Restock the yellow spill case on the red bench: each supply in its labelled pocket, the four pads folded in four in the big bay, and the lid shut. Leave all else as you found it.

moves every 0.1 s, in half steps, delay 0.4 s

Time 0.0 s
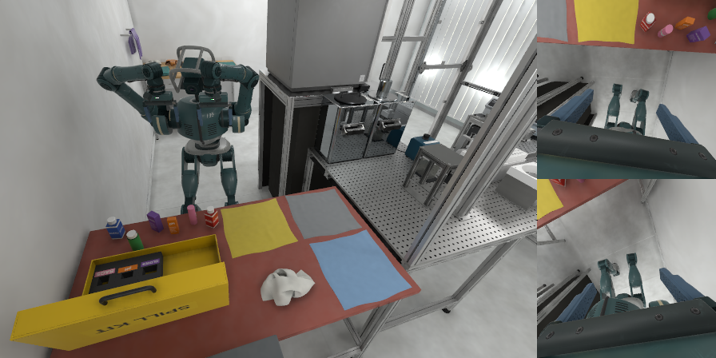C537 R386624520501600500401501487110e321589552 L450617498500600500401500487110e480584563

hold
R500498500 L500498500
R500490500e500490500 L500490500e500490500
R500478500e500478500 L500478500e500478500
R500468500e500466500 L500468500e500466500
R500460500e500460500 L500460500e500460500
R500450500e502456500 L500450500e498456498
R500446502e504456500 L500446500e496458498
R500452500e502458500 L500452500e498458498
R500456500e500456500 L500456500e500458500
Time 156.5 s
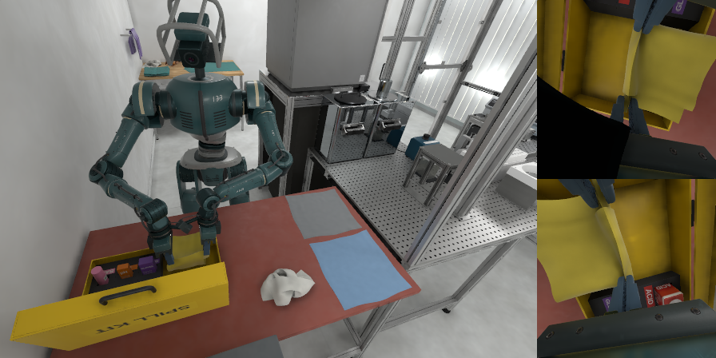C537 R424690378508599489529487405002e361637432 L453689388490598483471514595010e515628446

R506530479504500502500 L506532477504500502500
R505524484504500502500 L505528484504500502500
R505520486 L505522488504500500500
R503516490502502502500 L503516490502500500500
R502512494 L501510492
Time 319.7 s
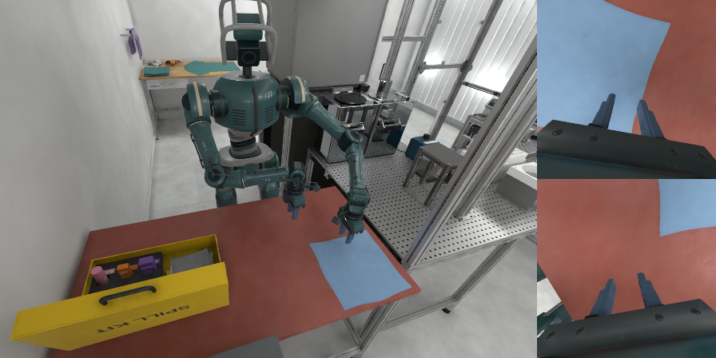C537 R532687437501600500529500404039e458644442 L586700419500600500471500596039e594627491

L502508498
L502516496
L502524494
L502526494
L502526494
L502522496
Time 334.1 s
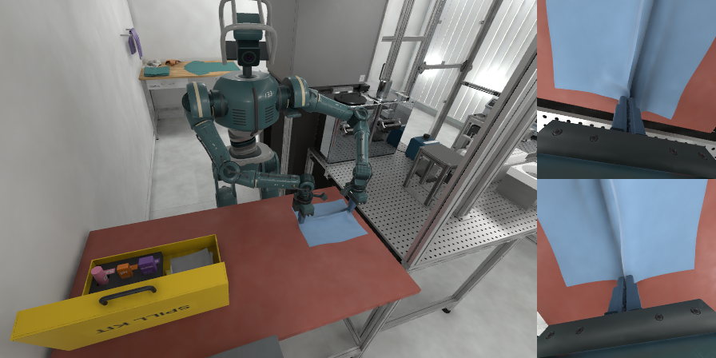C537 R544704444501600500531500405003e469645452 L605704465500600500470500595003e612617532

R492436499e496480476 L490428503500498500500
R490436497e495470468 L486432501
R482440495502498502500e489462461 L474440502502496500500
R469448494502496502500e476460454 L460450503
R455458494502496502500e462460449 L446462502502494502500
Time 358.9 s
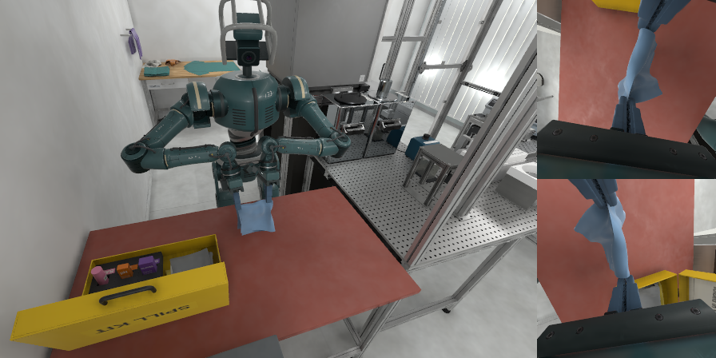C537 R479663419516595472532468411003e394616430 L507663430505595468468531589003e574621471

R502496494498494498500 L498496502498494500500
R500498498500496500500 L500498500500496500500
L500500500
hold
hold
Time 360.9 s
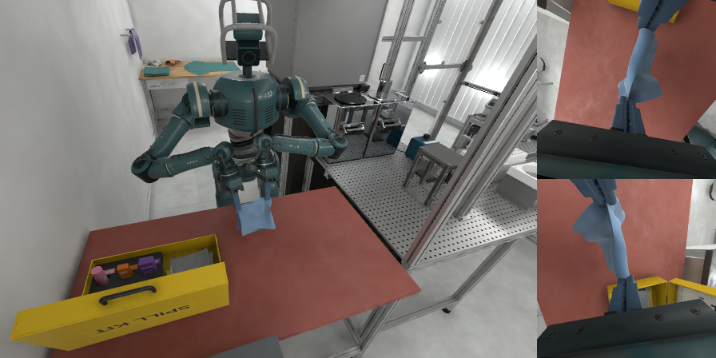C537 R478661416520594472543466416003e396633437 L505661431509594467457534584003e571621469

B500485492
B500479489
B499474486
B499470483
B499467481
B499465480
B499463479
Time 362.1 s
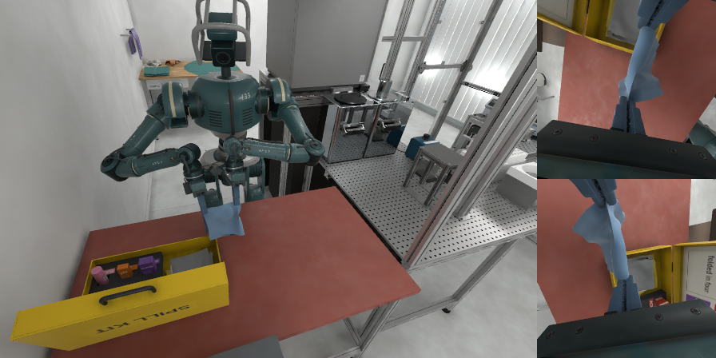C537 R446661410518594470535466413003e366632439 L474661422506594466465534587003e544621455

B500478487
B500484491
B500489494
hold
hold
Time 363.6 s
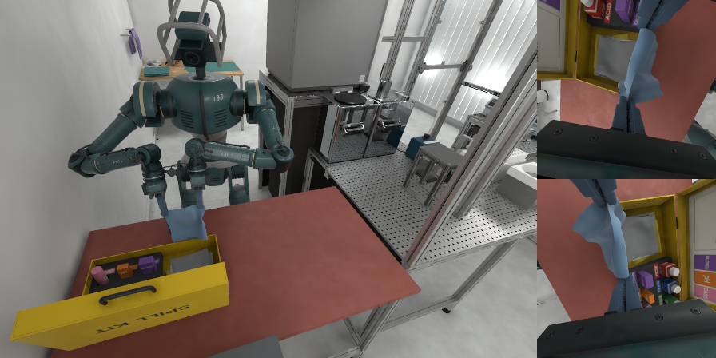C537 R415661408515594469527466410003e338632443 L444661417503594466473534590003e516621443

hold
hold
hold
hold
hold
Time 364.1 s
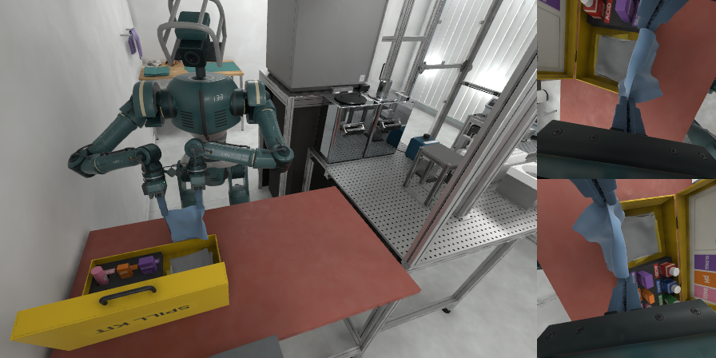C537 R415661408515594469527466410003e338632443 L444661417503594466473534590003e516621443

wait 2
R498502504502500502500 L498502504502500502500
R499506510506500502500 L497506510506500502500
R497508516508500503500 L497508516508500503500
R495510518510500503500 L496510520510500505500
R496514524514500505500 L494516527515500507500
R494518529518500505500 L494520529517500507500
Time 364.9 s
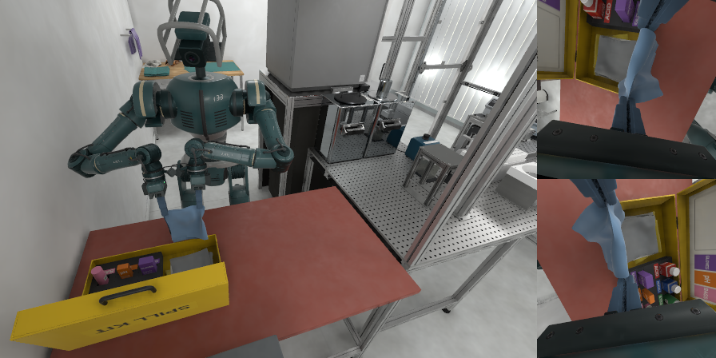C537 R415661408515594469527466410003e338632443 L444661417503594466473533590003e516622443

R494528523516500505500 L494528523514500505500
R493536515512500505500 L493536515512500505500
R496542502510500503500 L494542502510500503500
R499540488506500502500 L499542488506500502500
R504530472 L504530472
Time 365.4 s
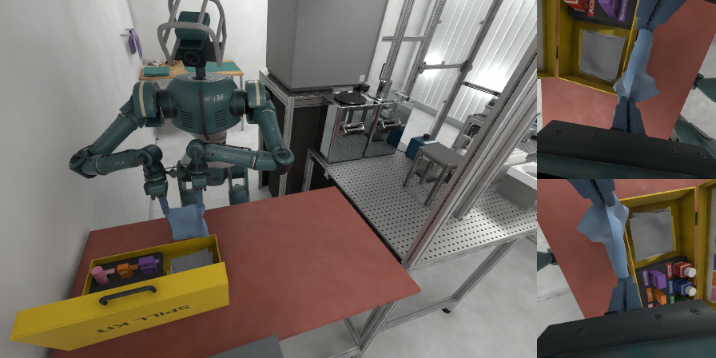C537 R414664414512597480529478407003e338633443 L443664423498597477471522593003e517625445

R507518459 L507518457
R508510449500500500500 L508510449
R508510447 L510510449
R512510449 L510510449
R514510449500500500500 L512510449
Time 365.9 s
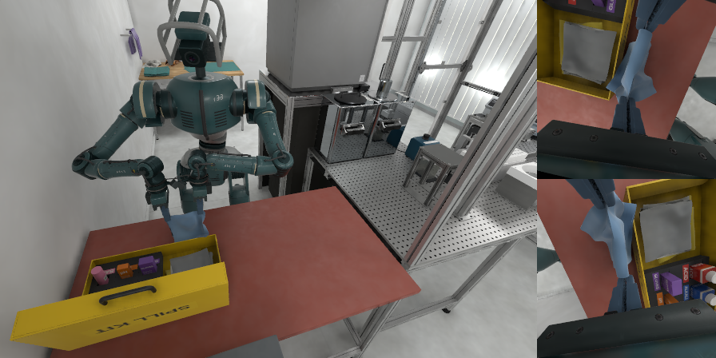C537 R413674413509599488529486405003e339636444 L442674422496599484471514595003e517630447

R514512449 L514510449502500502500
R514514451 L516512451
R514514453500500500500 L514514451
R514514451 L514514453500500500500
R514516451502500502500 L514516453
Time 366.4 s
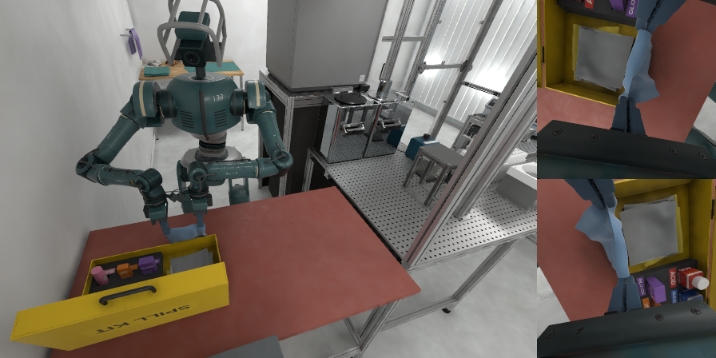C537 R416677399509599489529486405003e345636439 L445677409496599484471514595003e516628446

R514518453 L516518453502500500500
R514522455 L514522455
R513526457502500500500 L513526457502500502500
R513528457502500502500 L513530459502500502500
R513528459502500502500 L513530461502500502500
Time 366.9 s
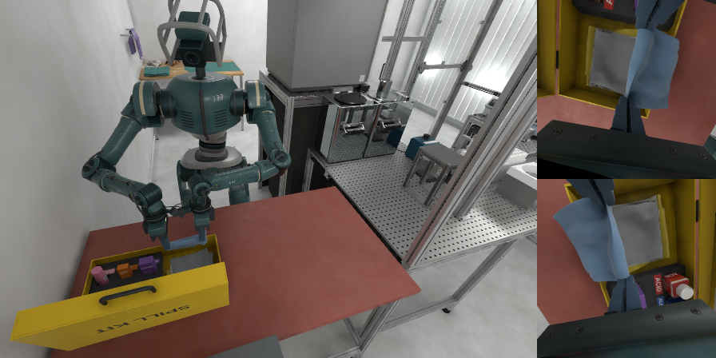C537 R420681386508599490529488405003e354635435 L449681396495599486471512595003e514627445

R513532461502500502500 L513532463502500500500
R511534463504500502500 L511534463504500500500
R510532469 L510534469504500502500
R508530473502502500500 L508530475
R506524479 L507524481
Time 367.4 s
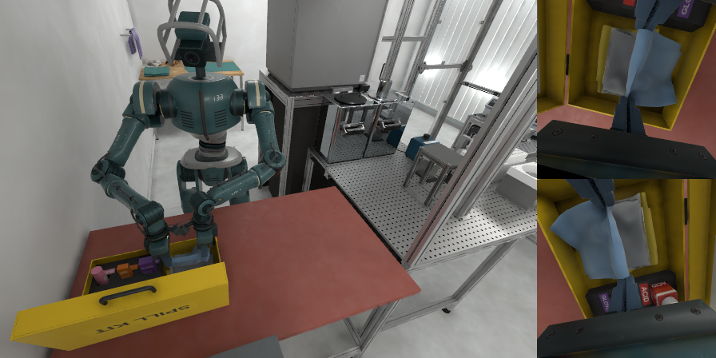C537 R423688375508599493530491405003e364635431 L452688385494599489471509595003e508627444

R505520484502500500500 L505520484502500500500
R503514488 L503516488
R501512492 L501510492
L502504496
R500502500 L502502498
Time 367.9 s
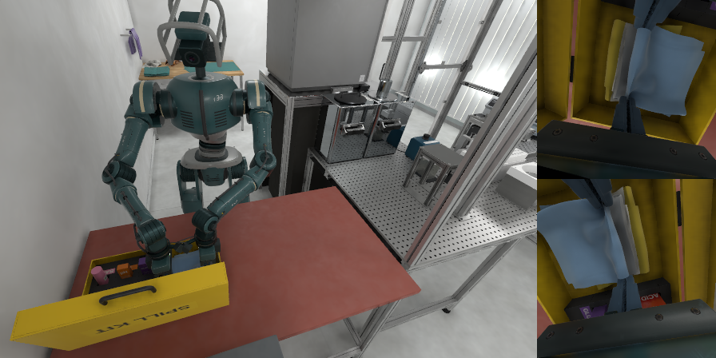C537 R426696367507600496529494404003e375634428 L455696377493599491471506595003e500628443

hold
L500500500
R500500500500500502533 L500500500500500500534
hold
hold
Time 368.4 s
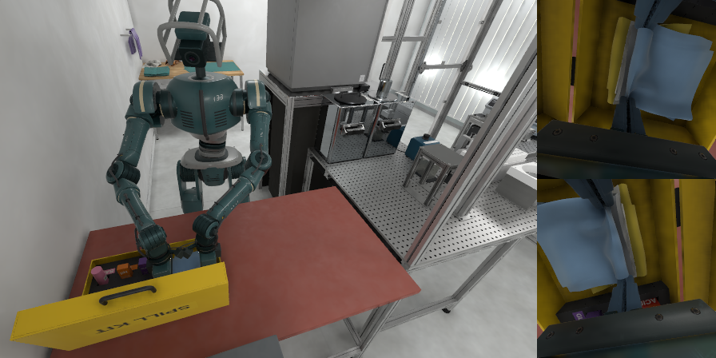C537 R426699366507600496529494405003e378634428 L455699375493599492471505595003e496628443

hold
hold
hold
hold
hold
hold
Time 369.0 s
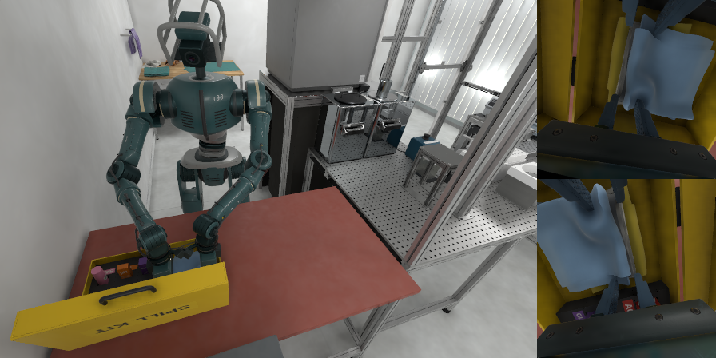C537 R426699366506600496529495405033e379633428 L455699375493599492471505595034e496628443

hold
L498500500
hold
L498500498
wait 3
R500490496 L502492498
R502480494498500498500 L502480496498500500500
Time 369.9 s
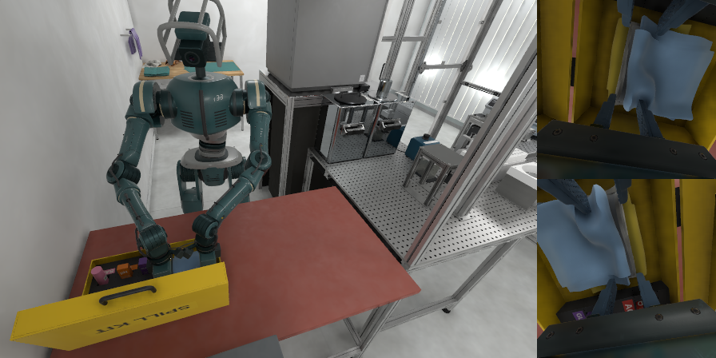C537 R426699366506600496529495405036e379633428 L455699375493599492471505595037e495628442

R502464494496500498500 L502462494496500498500
R502450496494500498500 L504450496494500498500
R498434500492500497500 L502434500492500497500e540474493
R496430506490500497500 L503426508490500497500
R491430513488500497500 L499430516490500497500
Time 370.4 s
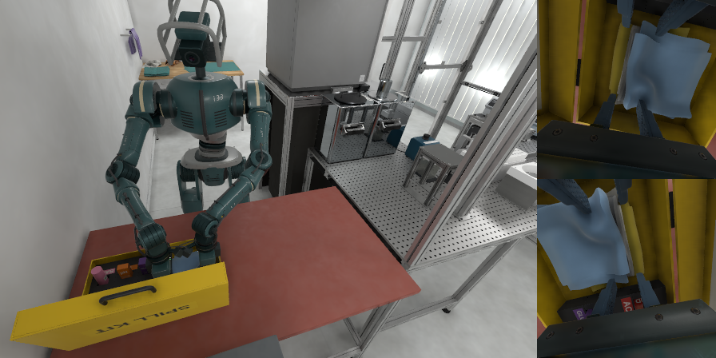C537 R427696365507600496529494405036e378633427 L455696374493599491471506595037e496627442

R489438515488500497500 L502444524490500497500
R487446515490500497500 L506460530494500496500
R487452513492500499500 L513472535498498496500
R487456511492500499500 L519480541500498496500
R485456509492502499497 L526482546500500496503
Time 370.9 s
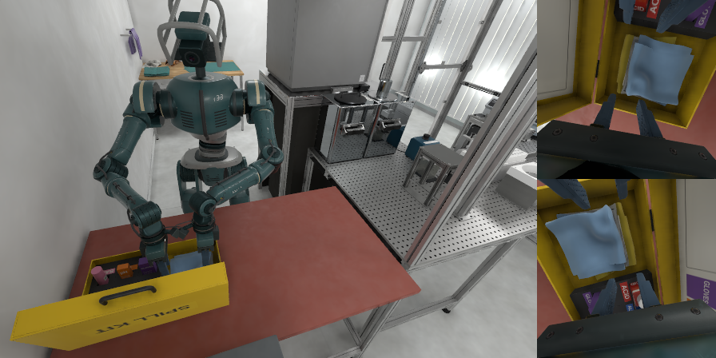C537 R425679366509599486529484406036e369630427 L455679376496598483471515594037e506622441

R485460509492502501500 L534486553
R483464507490500501500 L541488561500500498500
R483468507490500501500 L548490566
R482472505492500499500 L552492570500498496500
R484480505492500499500e474490506 L552496568e563496537
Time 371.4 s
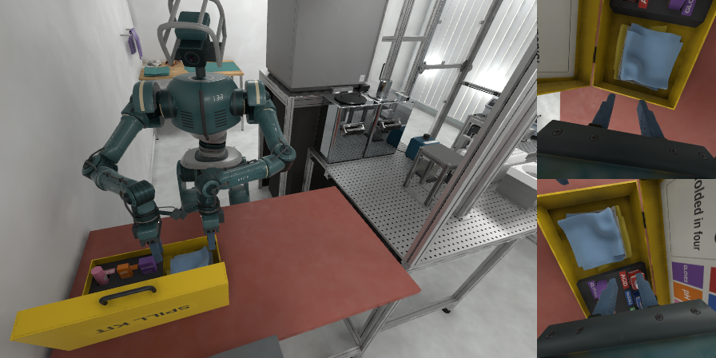C537 R422666369510597477528475407033e360629428 L460672387500598480471519594040e518621444

R484486503494500500500 L547498562502500498500
R488492501494500500500 L538498549502500498500
R492496501 L527500534
L513502517
hold
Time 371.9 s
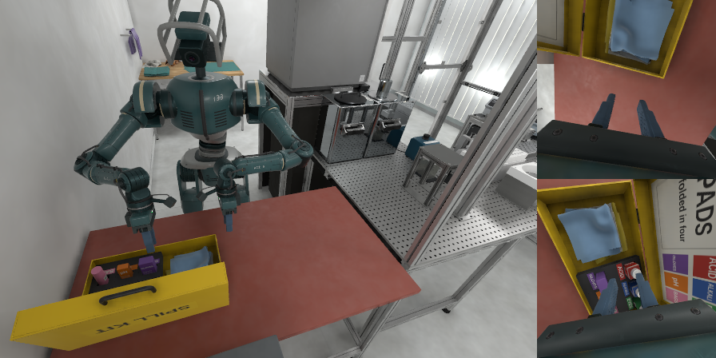C537 R417659371510595469528468410033e353627430 L473669404502598479471521593040e535621452

hold
hold
B500502501
B500507505
B500515510
B501522514
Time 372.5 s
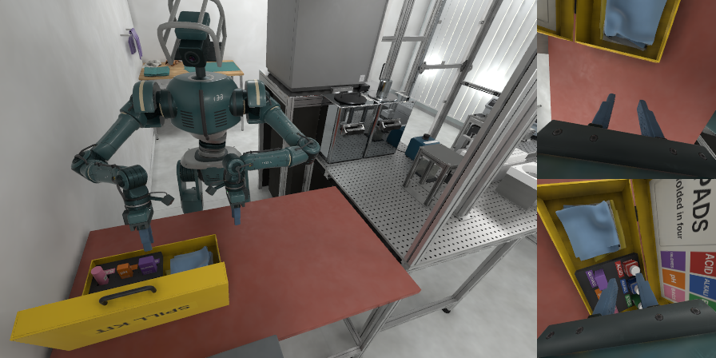C537 R416658371510594467528466410033e351626431 L478669410503598479471521593040e542621457

B501528518
B501531521
B500533522
B501533522
B501531521
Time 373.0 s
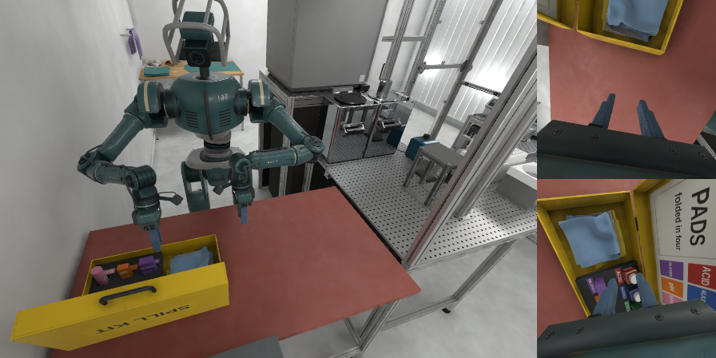C537 R425658371511594468530466411033e358626429 L485669412503598479469521593040e548621461

B501528518
B500522515
B500515510
B500507505
hold
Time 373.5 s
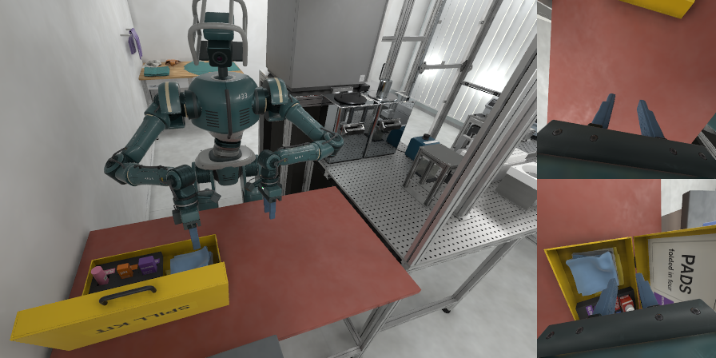C537 R453658373513594469537466414033e382626426 L511669419505598480461521590040e569621472

hold
hold
hold
R496494496498500500500
R485486491496502498500
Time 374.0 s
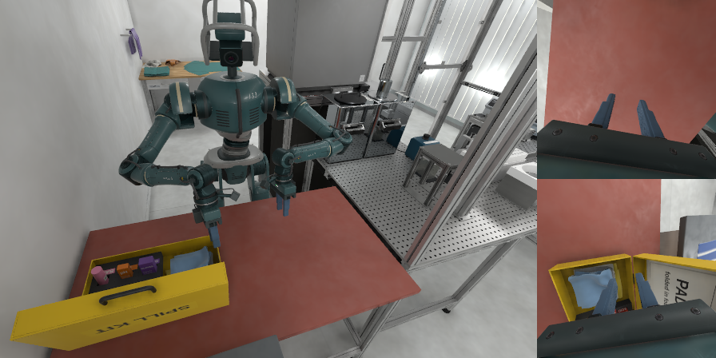C537 R465658375514594469540466415033e392626425 L521669423505598480459521589040e578621478

R477476486494504496500
R468470480492506497497
R460462475490506497500
R453454470488508495500
R451450470486508495500
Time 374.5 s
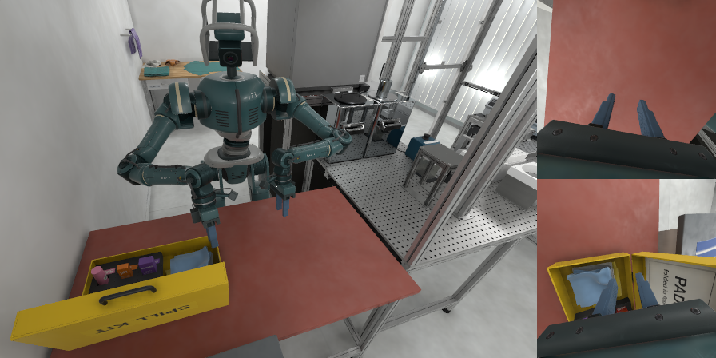C537 R463657374515594468539465415033e391625426 L520669422506598480459521589040e577621477

R451450470486508495500
R451452468488508495500
R453456466488508495497
R452458458486508495497
R458464453486506495500
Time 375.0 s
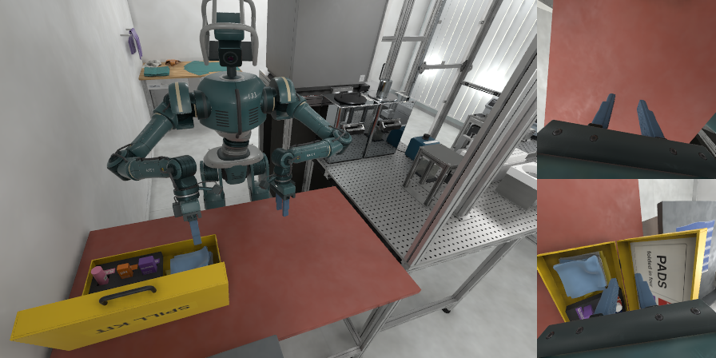C537 R452646368516589457532455417030e383622427 L520669422506598480459521589040e577621478

R464470447486502495500
R467476438486500495500
R468478432486500495500
R470480432488500495500
R471482434488500497500
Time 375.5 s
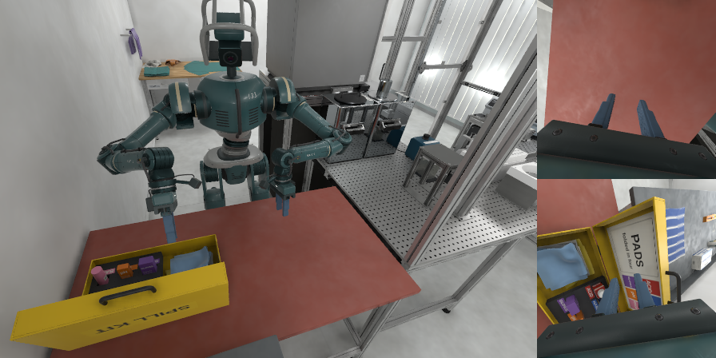C537 R440635357517582446524443421027e375618429 L520669422506598480459521589040e577621478

R470482432486500497500
R475482440486500497500
R478486452490500497500
R485490465492500497500
R490494477
